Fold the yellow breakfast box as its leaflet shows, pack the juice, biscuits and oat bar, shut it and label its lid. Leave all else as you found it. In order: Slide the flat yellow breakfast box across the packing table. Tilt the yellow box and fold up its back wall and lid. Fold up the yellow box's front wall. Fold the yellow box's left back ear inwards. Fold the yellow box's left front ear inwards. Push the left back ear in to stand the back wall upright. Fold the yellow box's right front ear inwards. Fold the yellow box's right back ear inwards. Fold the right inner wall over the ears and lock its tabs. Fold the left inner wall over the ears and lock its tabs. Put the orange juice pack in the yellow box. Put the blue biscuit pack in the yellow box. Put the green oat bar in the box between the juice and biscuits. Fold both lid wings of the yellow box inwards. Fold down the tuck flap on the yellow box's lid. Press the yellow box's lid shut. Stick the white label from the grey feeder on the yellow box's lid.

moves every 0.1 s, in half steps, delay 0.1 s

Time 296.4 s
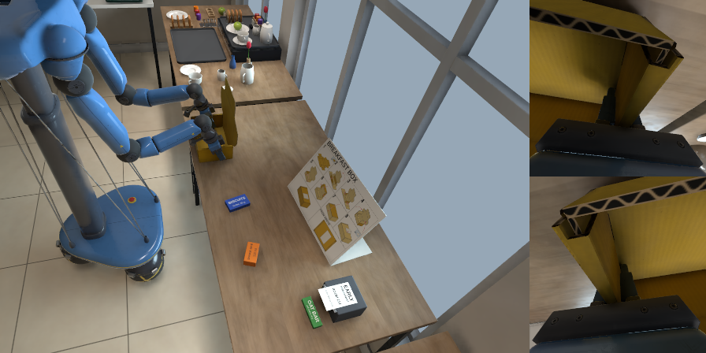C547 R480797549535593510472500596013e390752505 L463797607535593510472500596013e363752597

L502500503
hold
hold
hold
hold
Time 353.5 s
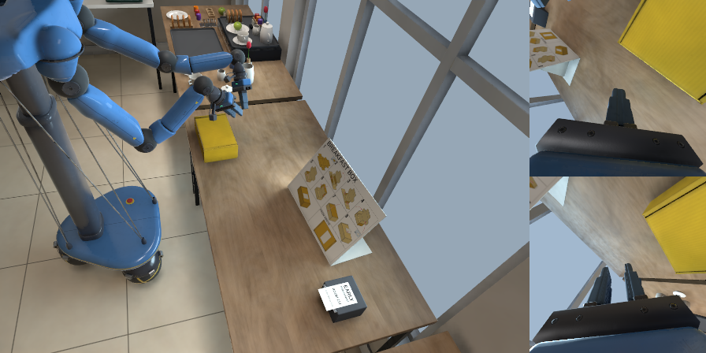C547 R495738558558575531419553524026e405743511 L502755591522579443442558557000e411712609

B498475530
B498465541
B498456551
B498450559
B499446565
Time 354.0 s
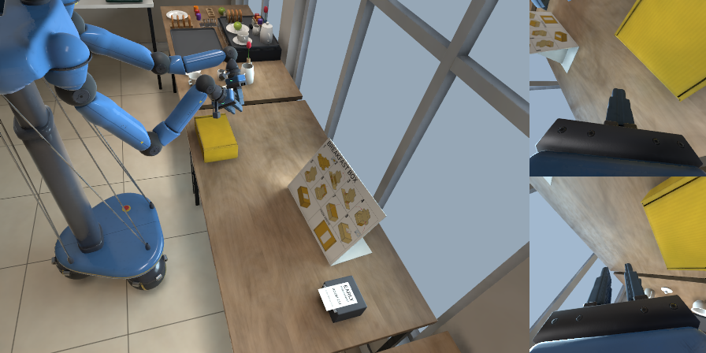C547 R494738565553575539416553511026e411743506 L496754599531579447434558548000e405712604

B500444569
B500443570
B499444569
B499447565
B498451560
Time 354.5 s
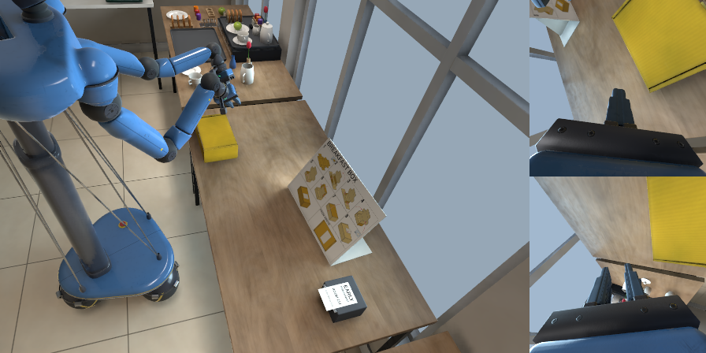C547 R491738578541575552416553489026e426743499 L484755611543579457424558529000e394712591

B498458551
B499466542
B499476531
B499485519
hold
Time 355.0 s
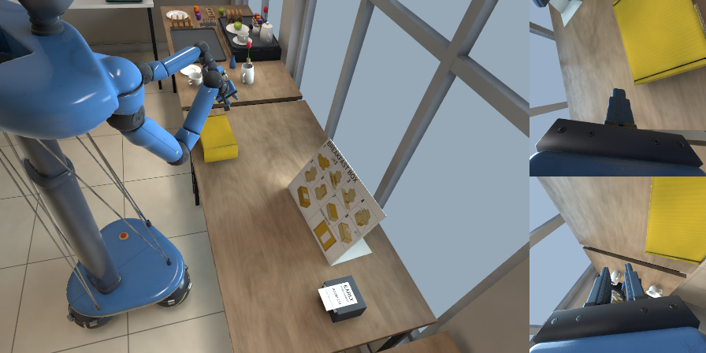C547 R487738585531575558419553475026e437743496 L475755616550579465420558516000e389712581

hold
hold
hold
hold
hold
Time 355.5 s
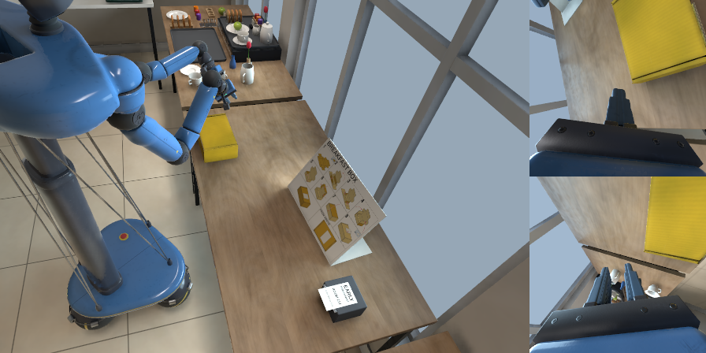C547 R486738586531575558419553475026e438743496 L474755617550579465420558515000e388712581

L502500499
R500510500e500510500 L500510500e500510500
R498524501e500526500 L497524500e500526500
R498540501e499538498 L498540501e500538500
R500548500e498544497 L501548502e500542500
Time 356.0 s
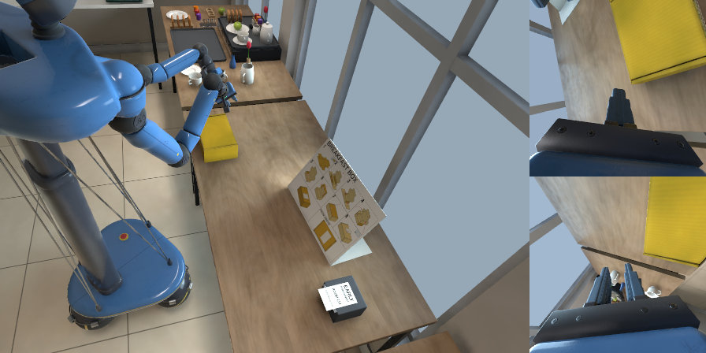C547 R487742585531575558419553475026e438745496 L474759617550579465420558516000e389714581

R502550499e498546497 L500550500e500544500
R500544500e499542498 L499544498e500542500
R499538498e500540500 L499538498e500540500
R499536498e501540502 L500536500e500540500
R500538500e501540502 L500538500e500540500
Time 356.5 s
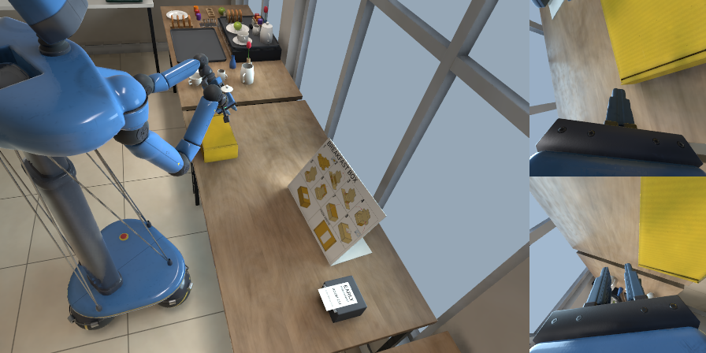C547 R487755585531575558419553475026e437758495 L474772617550579465420558516000e388726581

R500532500e502538503 L500532500e500540500
R500520500e502528506 L500520500e500532500
hold
hold
hold
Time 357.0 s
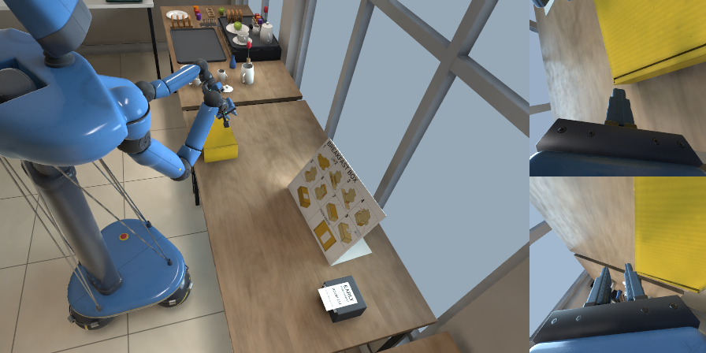C547 R487761585531575558419553475026e438766496 L474777617550579465420558515000e389735581

hold
hold
R516496471511508505500 L499484488486490505500
R533492439520518510500 L497466472472480513500
R545492413528524514500 L499456454467470526500
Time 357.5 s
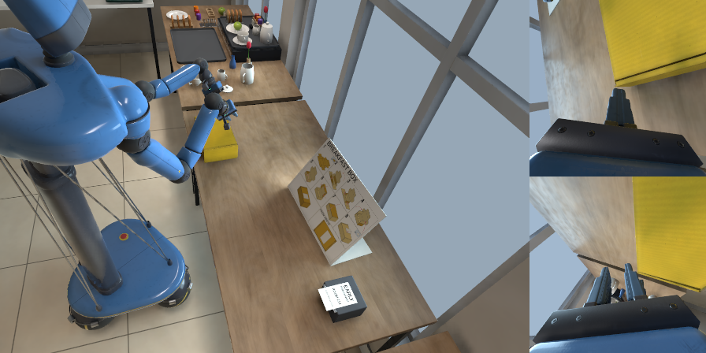C547 R489760581532573561417552481026e438767494 L474775615550578462417556507000e388734581

R552494395530528518500 L505456439464464536500
R551498386529530519500 L518472433464460539500
R550500385527530520500 L525490432461460538500
R548502386526532518500 L512502432461472535500
R546504387524534520500 L495506435466484532500
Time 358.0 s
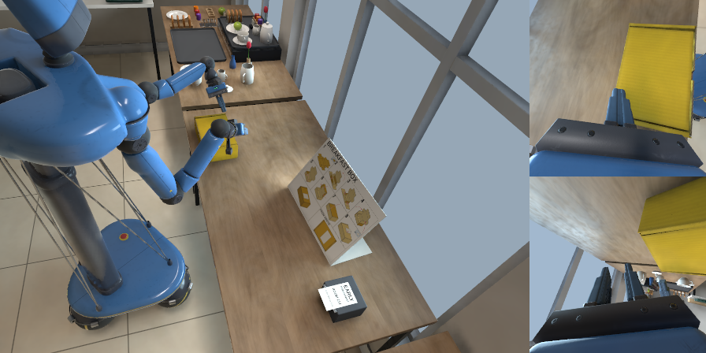C547 R503759551539561569409537518026e434775473 L478768598538578450410520462000e394733577

R544506387525534521500 L489504454476492522500
R544504384526536523500 L490500473487498512500
R546506383526538523500 L493500488494500505500
R548508386526538523500
R549510388528540524500 L500500500
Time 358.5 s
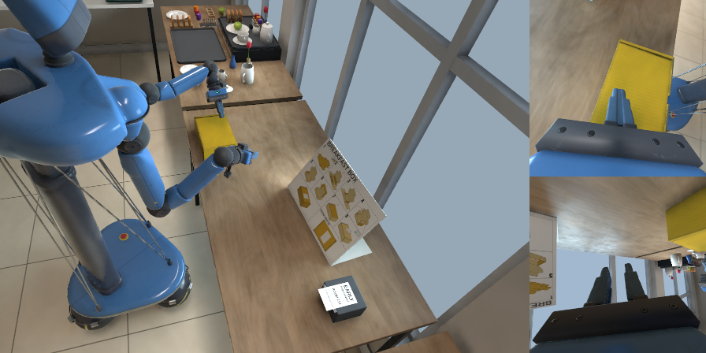C547 R515761518551552569417508555026e425778459 L475769589530574440410500456000e396732575

R549512388529540523500
R551514386531540522500
R551514386531538522500
R552514388532538521500
R552514388532538521500
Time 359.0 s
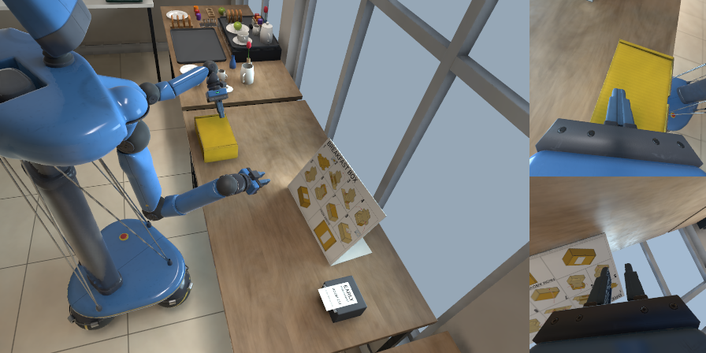C547 R528764486564545562444472578026e422778455 L475769589530574440410500456000e396732575

R551514386531536519500
R550512385532536516500
R548512386532536514500
R545512385532534514500
R544512384531532512500
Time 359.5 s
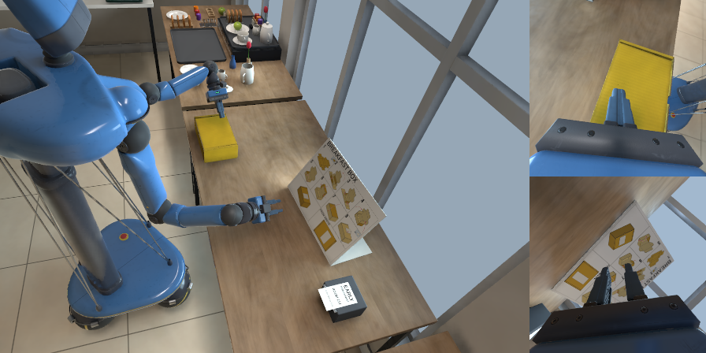C547 R542768454577538551479440577026e427777451 L475769589530574440410500456000e396732575

R543510382530532510500
R540508382531530509500
R537506381531530509500
R536506383531530509500
R535504381530530508500
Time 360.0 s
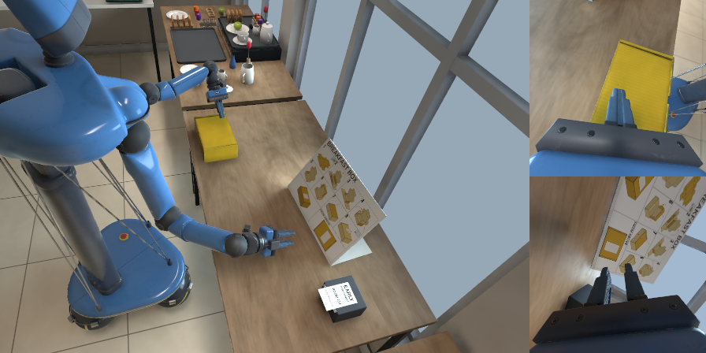C547 R553770421587532538506418556026e437775442 L475769589530574440410500456000e396732575

R535502381529528506500
R535498381531528505500
R532496380531530505500
R531496383528528504500
R529494397524524502500
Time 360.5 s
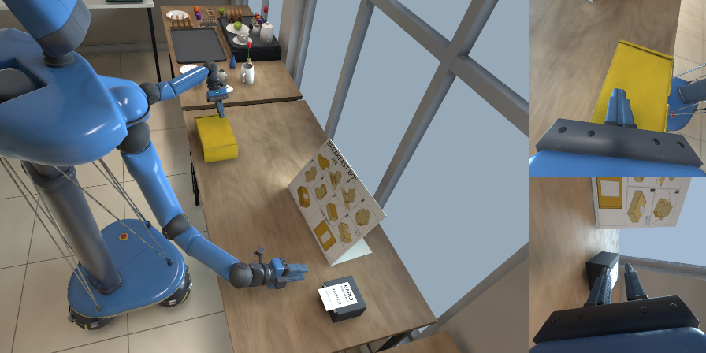C547 R562770384594527521523405522026e449766425 L475769589530574440410500456000e396732575

R525492415521522502500
R518494443514516502500
R510494470507508503500
R505496489503504500500
hold
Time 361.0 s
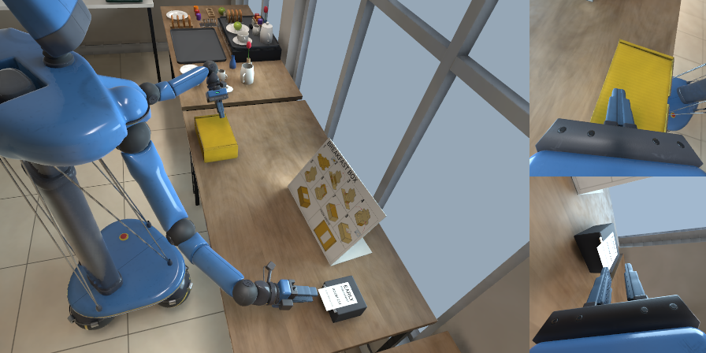C547 R566769370596526513526404508026e453761418 L475769589530574440410500456000e396732575

hold
hold
R500500500
hold
hold
L498500501
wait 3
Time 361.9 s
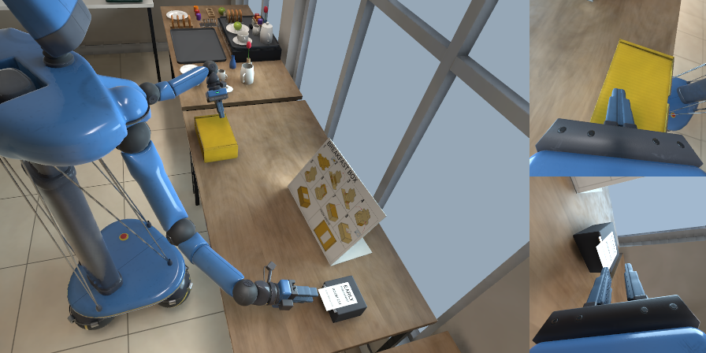C547 R566769370596526512525404508026e453761418 L475769589530574440410500456000e396732575

R514526502
R528550504
R535550507
R537538507
R540526508
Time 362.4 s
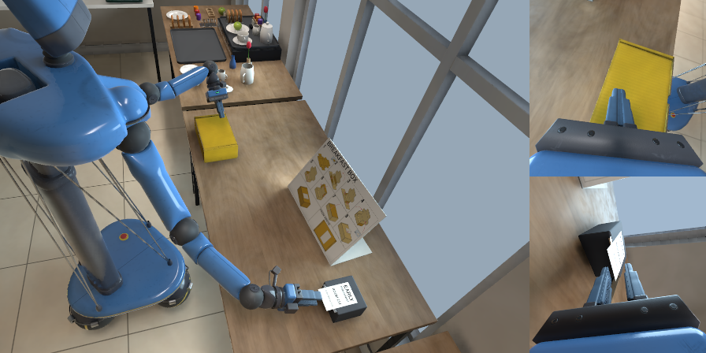C547 R573778371596526512525404507026e456759417 L475769589530574440410500456000e395732575

R538518505
R524508502
hold
hold
R497498500500500500474
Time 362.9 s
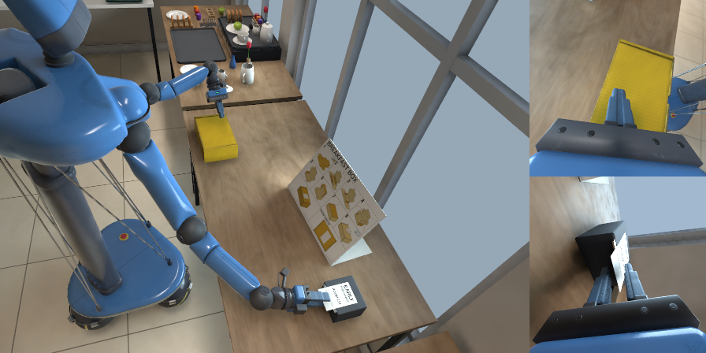C547 R579781372596526512525404508026e463754415 L475769589530574440410500456000e396732575

hold
hold
hold
hold
hold
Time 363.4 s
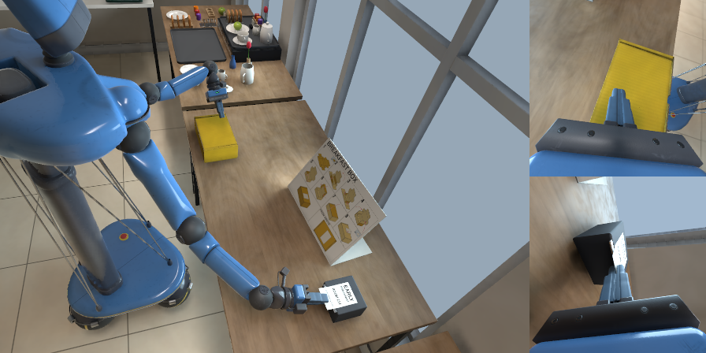C547 R579780372596525512524403507001e462754415 L475769589530574440410500456000e396732575

hold
hold
R499502498 L500496497493502497500
R500488497 L502490496486504495500
R498468497 L503488498485504493500
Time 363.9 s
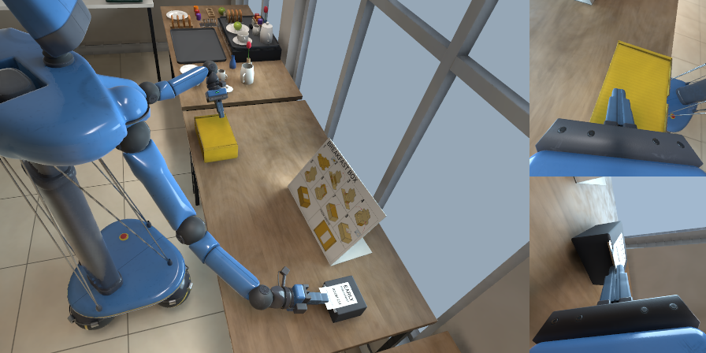C547 R579779372596525512525403507000e462754416 L475768589530571437410500457000e395732575

R495450496 L500488497485504493500
R492442499 L499488498485504493500
R490438503498500501500 L499488498487504492500
R483432527496498505500 L500494500492504496500
R475432558494496512500 L500498500
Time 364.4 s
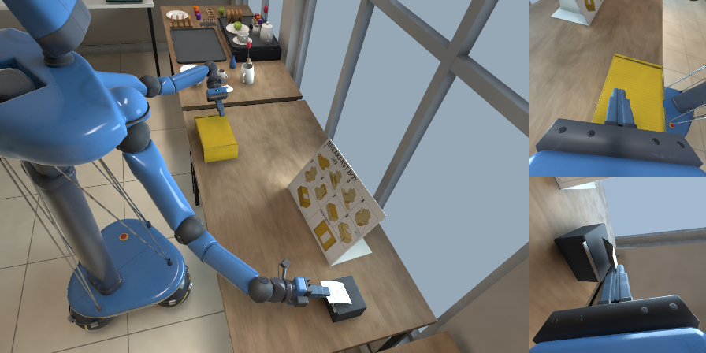C547 R577765372595527512526404508000e461756416 L476765588531560427408500461000e396726579

R470456588492498516500 L500498500500500500500
R465484612490500520500
R461504620489502523500
R458512619489504523500
R453516619491506521500
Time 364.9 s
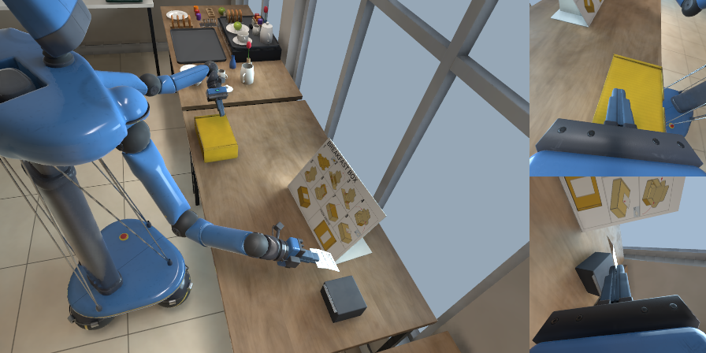C547 R568758399589545508543411516000e455765430 L476765588531560426408500461000e397724580

R449516616491510519500
R445514614492512516500
R439512614493512515500
R434508610494514512500
R433506608494516509500
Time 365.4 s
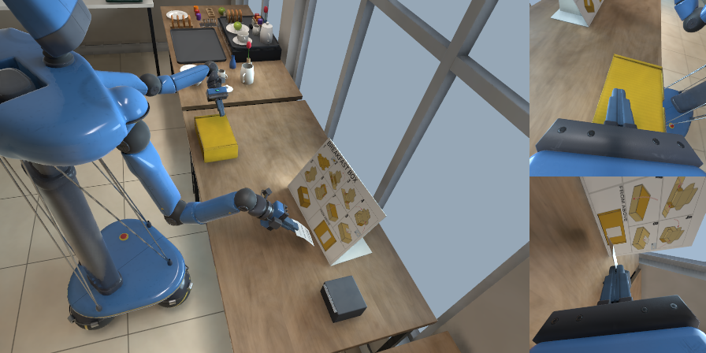C547 R553761431581559495559421517000e444773447 L476765588531560426408500461000e397724580

R430502608495516506500
R429500606497516502500
R430498608498514501500
R433496608499512498500
R435496611500510493500
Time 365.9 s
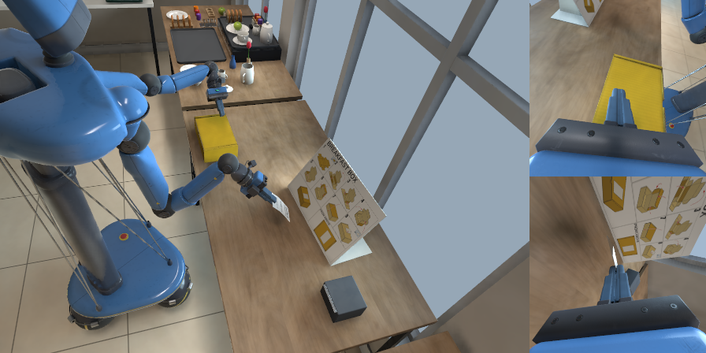C547 R533760460577560480563423510000e430777458 L476765588531560426408500461000e397724580

R439496614500506490500
R442496614502504489500
R443496616503500488500
R444498617503496488500
R447498618502494486500
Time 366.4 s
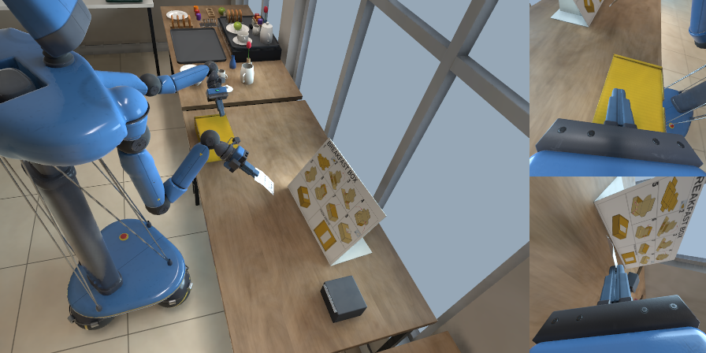C547 R517759491582552477554416505000e423778462 L476765588531560426408500461000e397724580

R444498617502492486500
R441500617505488486500
R437502615505486486500
R434502613503486488500
R431502612503484488500
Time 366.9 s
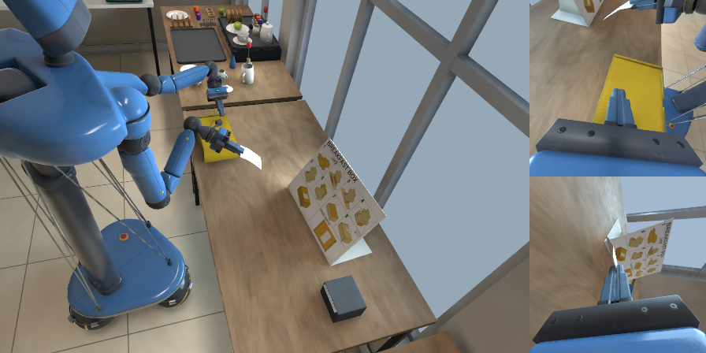C547 R501758522590540486541409506000e421777468 L476765588531560426408500461000e397724580

R427504607503484488500
R422504604503482488500
R418506602505480489500
R413508598505480489500
R411510592505480489500
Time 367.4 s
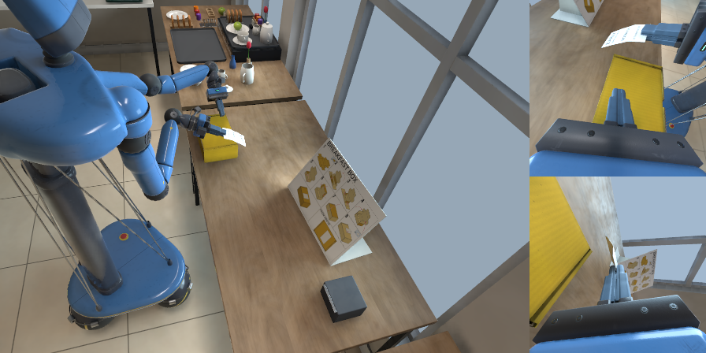C547 R480759551596529501529405507000e418776477 L476765588531560426408500461000e397724580

R419512579504482492500
R433514564504484495500
R456516542500488497500
R476512522
R489508508500498500500
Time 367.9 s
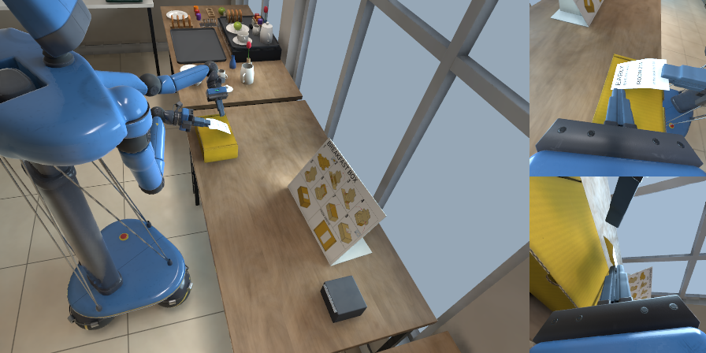C547 R463762568596523515522403507000e413774483 L476765588531560426408500461000e397724580

hold
hold
hold
R493520500500502500500 L504508485
R487540502500504500500 L509518471
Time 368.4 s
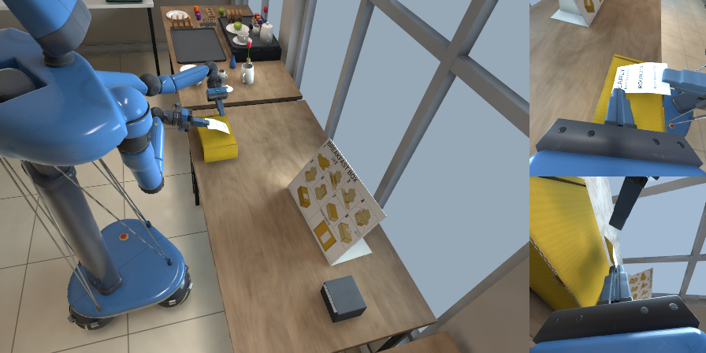C547 R462763568596523515522403507000e413774484 L476765588531560426408500461000e397724580

R487542499500504500500 L510522466
R490534497 L511522467
R493530497 L509526469
R494526499 L507526475
R497514500 L504526485
